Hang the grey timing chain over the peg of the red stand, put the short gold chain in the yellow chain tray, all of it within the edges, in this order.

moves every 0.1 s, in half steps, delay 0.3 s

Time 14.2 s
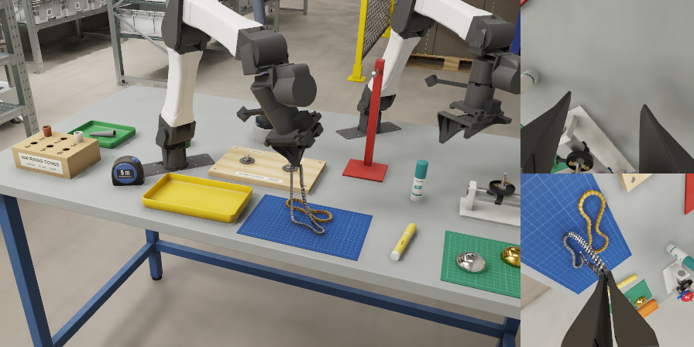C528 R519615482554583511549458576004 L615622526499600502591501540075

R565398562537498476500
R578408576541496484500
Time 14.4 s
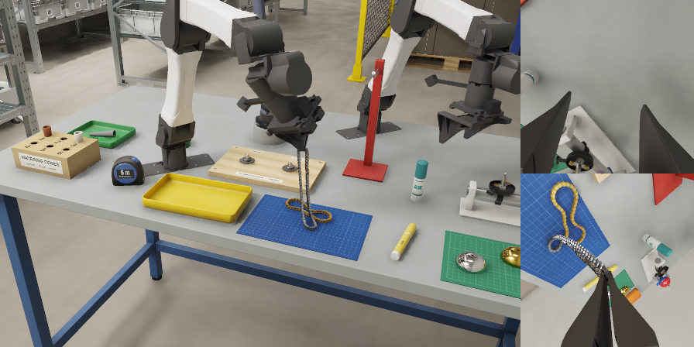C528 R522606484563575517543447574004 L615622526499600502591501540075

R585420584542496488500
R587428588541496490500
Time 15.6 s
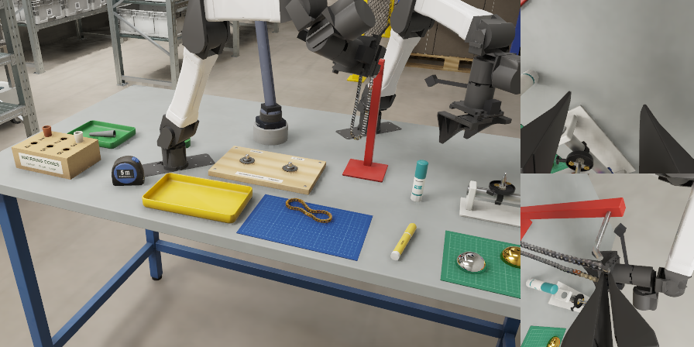C528 R556573517575539553525409532004 L615622526499600502591501540075

hold
hold
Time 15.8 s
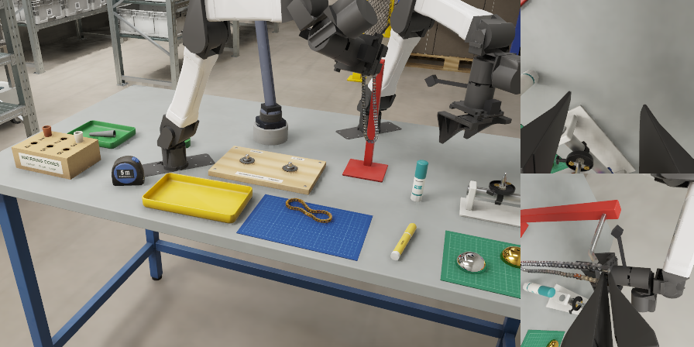C528 R557573518575539553525408531004 L615622526499600502591501540075

hold
hold
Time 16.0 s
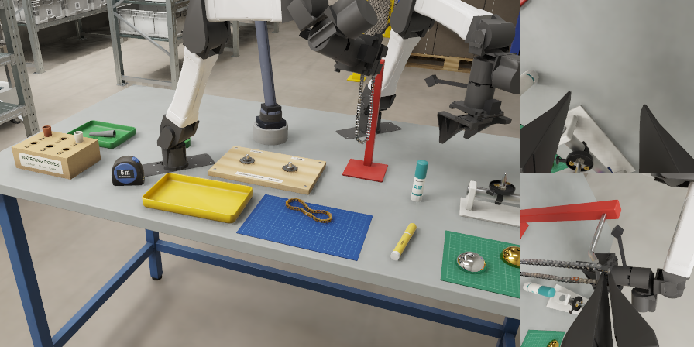C528 R557573518575539553525408531004 L615622526499600502591501540075

hold
hold
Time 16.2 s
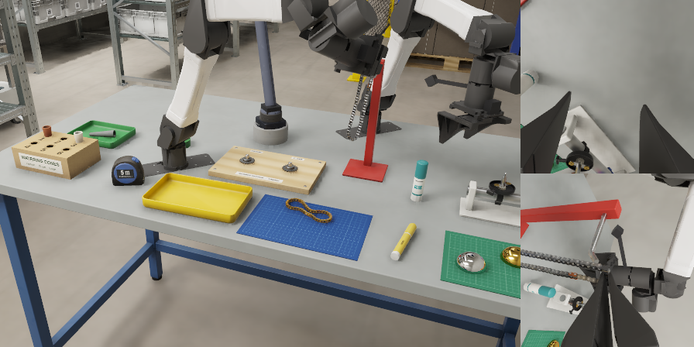C528 R557573518575539553525408531004 L615622526499600502591501540075

hold
hold
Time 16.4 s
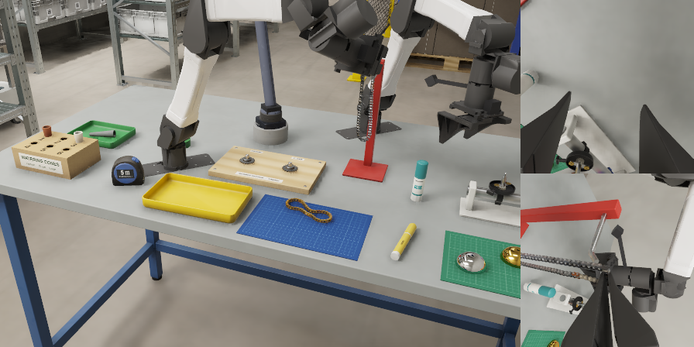C528 R557573518575539553525408531004 L615622526499600502591501540075

hold
hold
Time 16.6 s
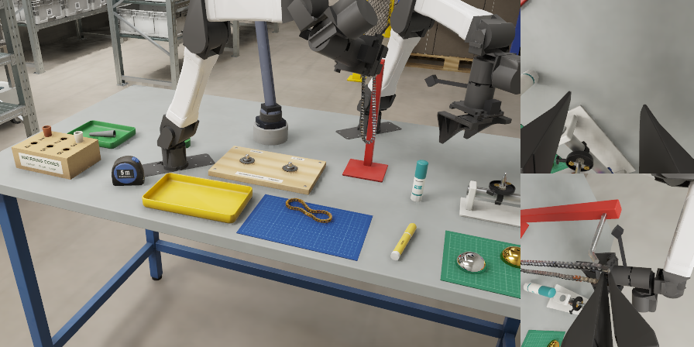C528 R557573518575539553525408531004 L615622526499600502591501540075

hold
hold
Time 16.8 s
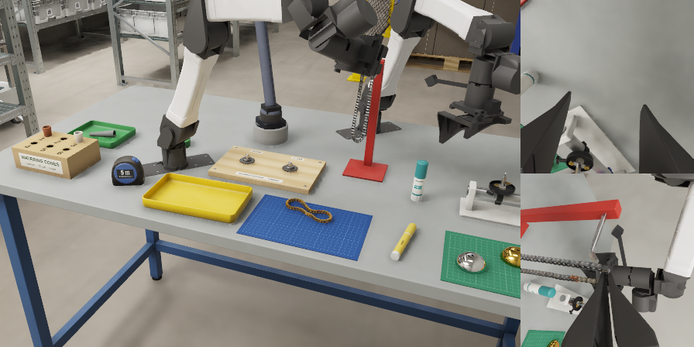C528 R557573518575539553525408531004 L615622526499600502591501540075

hold
hold
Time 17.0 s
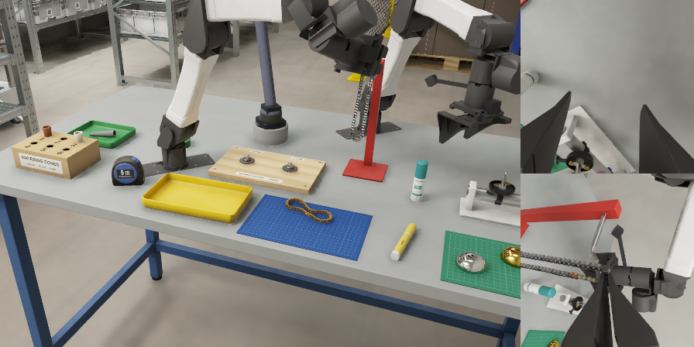C528 R557573518575539553525408531004 L615622526499600502591501540075

hold
hold
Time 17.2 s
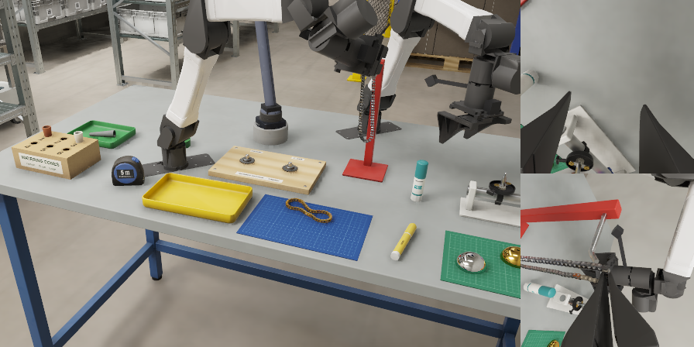C528 R557573518575539553525408531004 L615622526499600502591501540075

hold
hold
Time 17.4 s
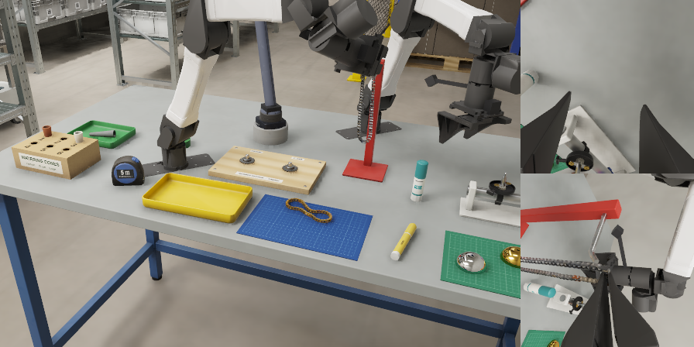C528 R557573518575539553525408531004 L615622526499600502591501540075

hold
hold
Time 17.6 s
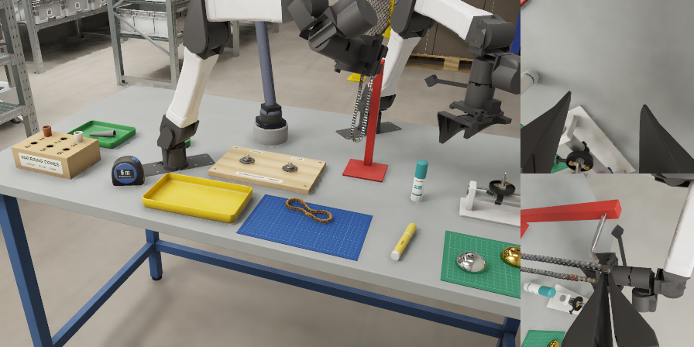C528 R557573518575539553525408531004 L615622526499600502591501540075

hold
hold
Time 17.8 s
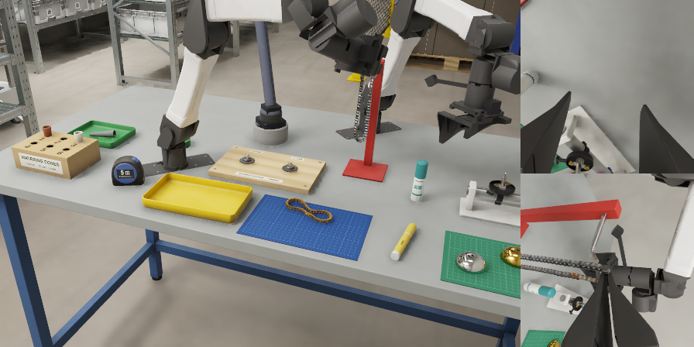C528 R557573518575539553525408531004 L615622526499600502591501540075

hold
hold
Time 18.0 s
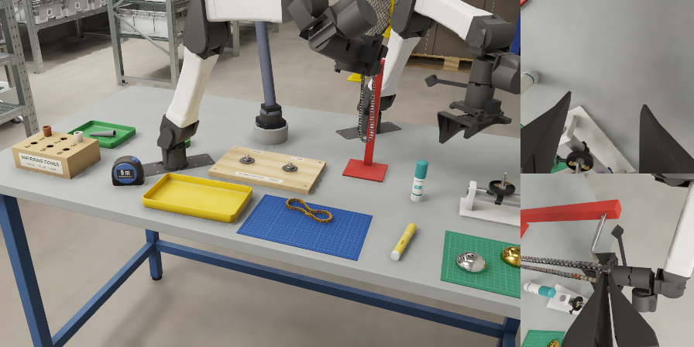C528 R557573518575539553525408531004 L615622526499600502591501540075

hold
hold
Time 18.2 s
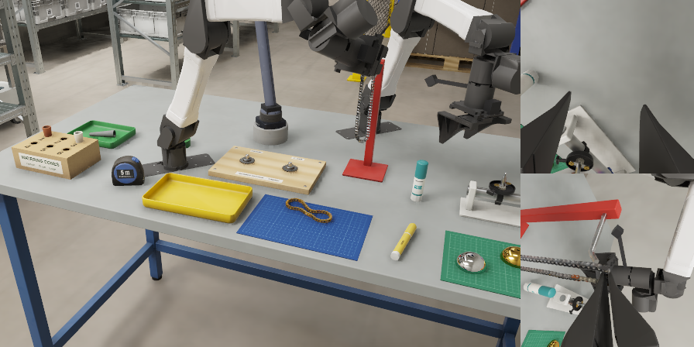C528 R557573518575539553525408531004 L615622526499600502591501540075

hold
hold
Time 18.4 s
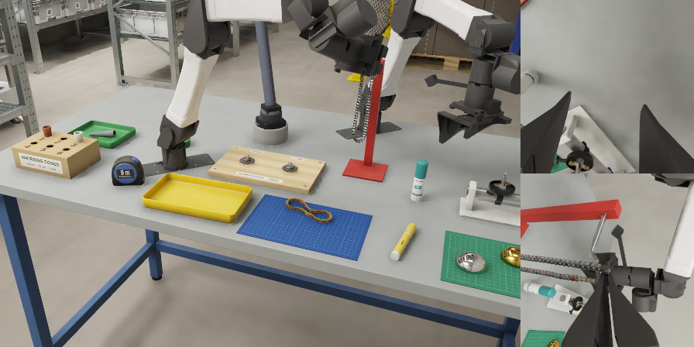C528 R557573518575539553525408531004 L615622526499600502591501540075

hold
hold
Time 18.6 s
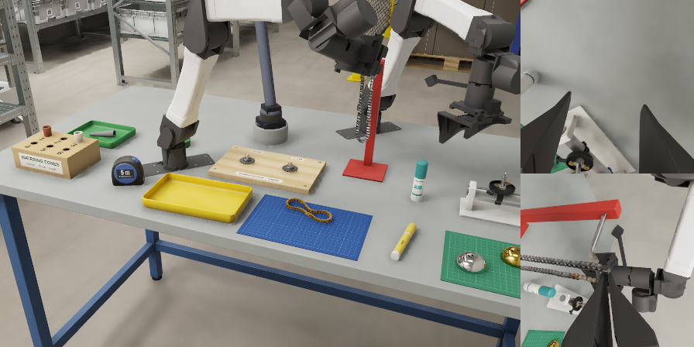C528 R557573518575539553525408531004 L615622526499600502591501540075

hold
hold
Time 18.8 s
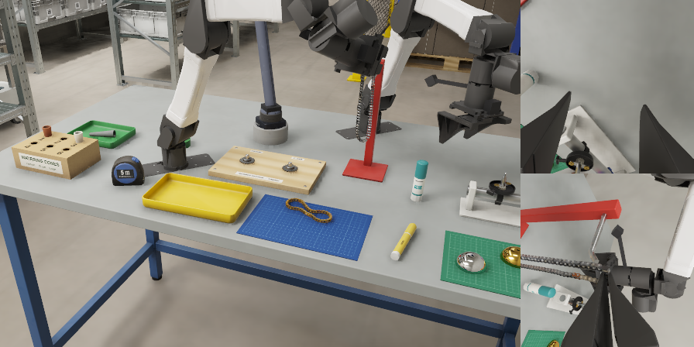C528 R557573518575539553525408531004 L615622526499600502591501540075

hold
hold
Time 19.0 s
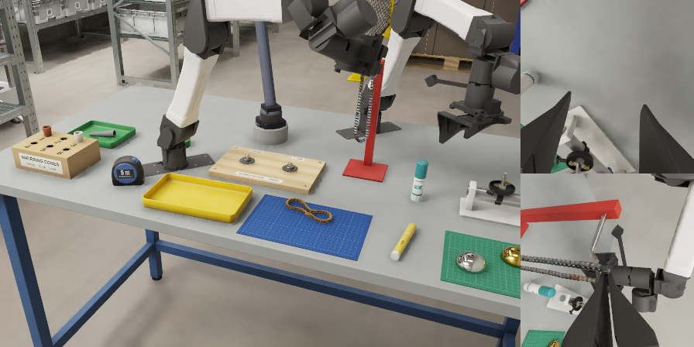C528 R557573518575539553525408531004 L615622526499600502591501540075

hold
hold
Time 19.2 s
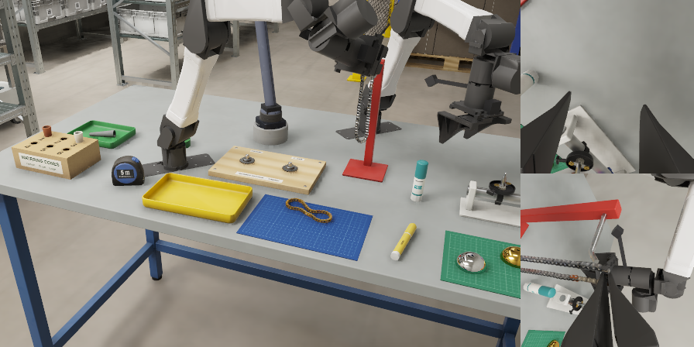C528 R557573518575539553525408531004 L615622526499600502591501540075

hold
hold
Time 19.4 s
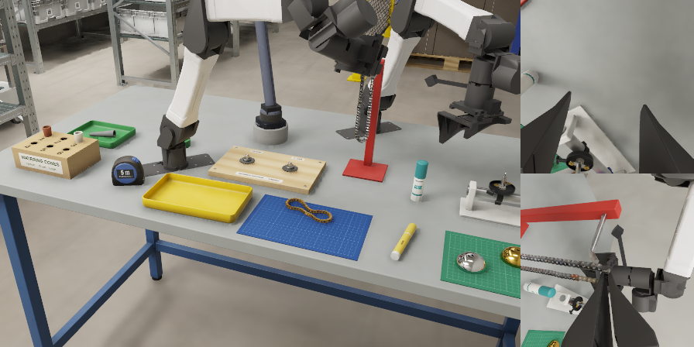C528 R557573518575539553525408531004 L615622526499600502591501540075

hold
hold
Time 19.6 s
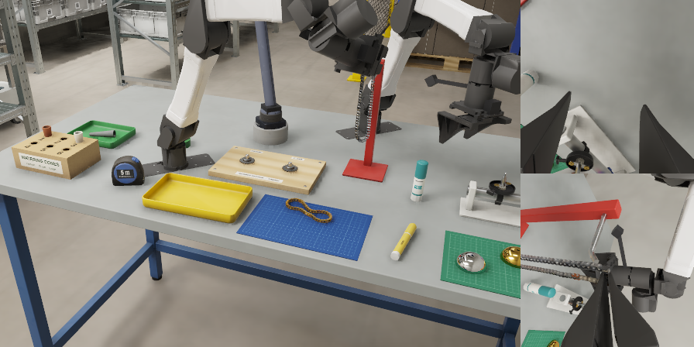C528 R557573518575539553525408531004 L615622526499600502591501540075

hold
hold
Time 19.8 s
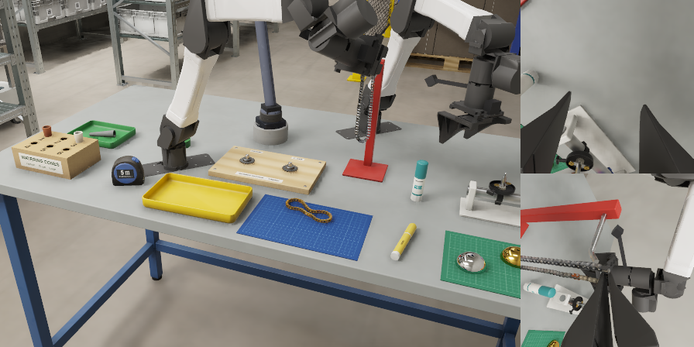C528 R557573518575539553525408531004 L615622526499600502591501540075

hold
hold
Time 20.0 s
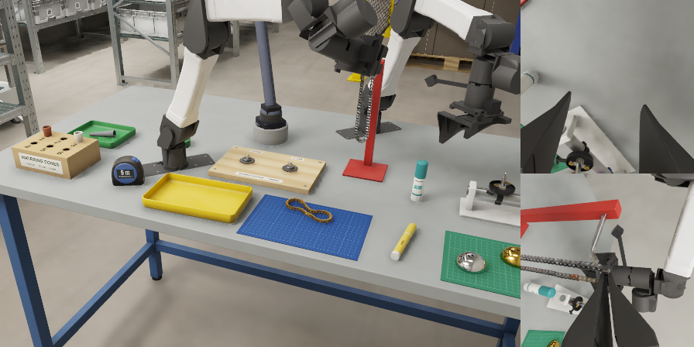C528 R557573518575539553525408531004 L615622526499600502591501540075

hold
hold
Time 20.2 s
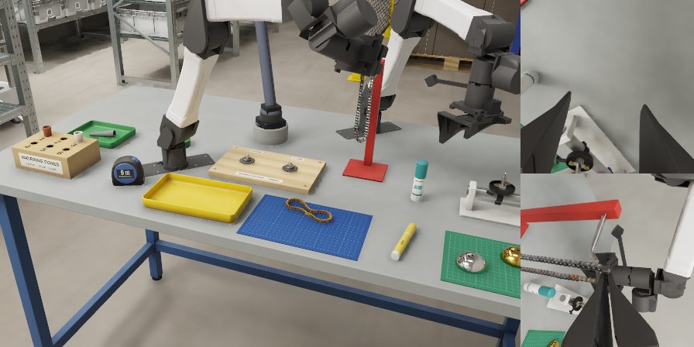C528 R557573518575539553525408531004 L615622526499600502591501540075

hold
hold
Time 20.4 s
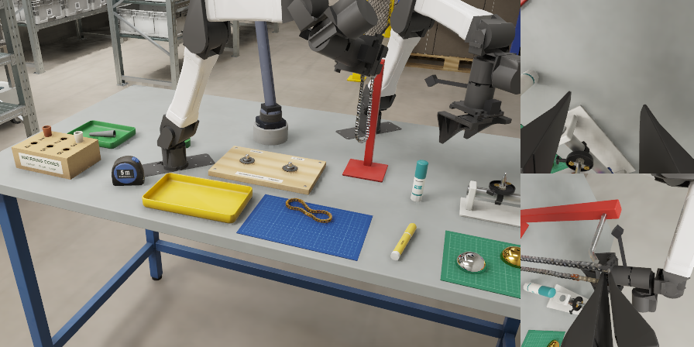C528 R557573518575539553525408531004 L615622526499600502591501540075

hold
hold
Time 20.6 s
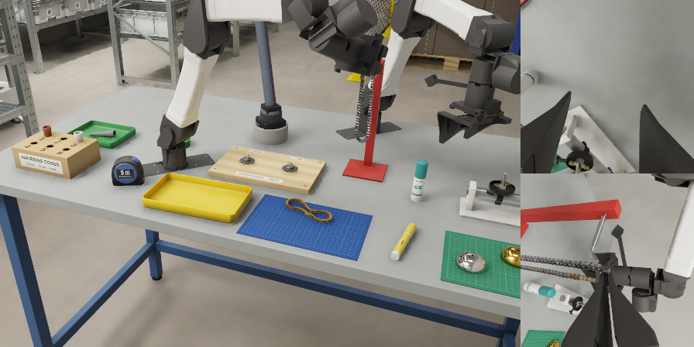C528 R557573518575539553525408531004 L615622526499600502591501540075

hold
hold
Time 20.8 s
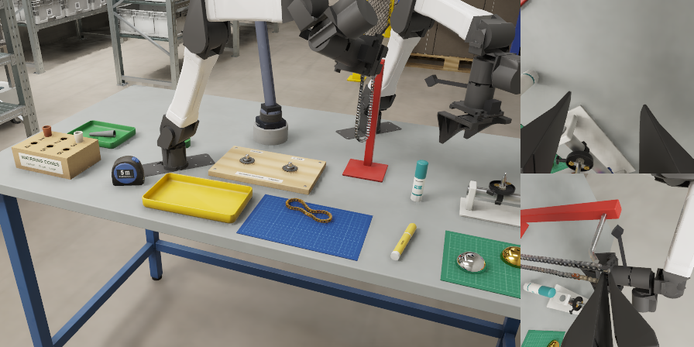C528 R557573518575539553525408531004 L615622526499600502591501540075

hold
hold
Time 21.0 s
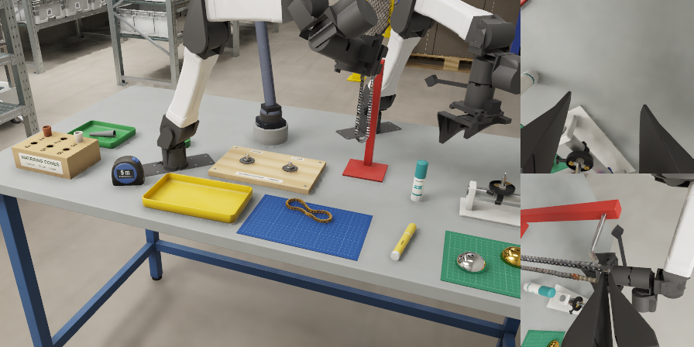C528 R557573518575539553525408531004 L615622526499600502591501540075

hold
hold
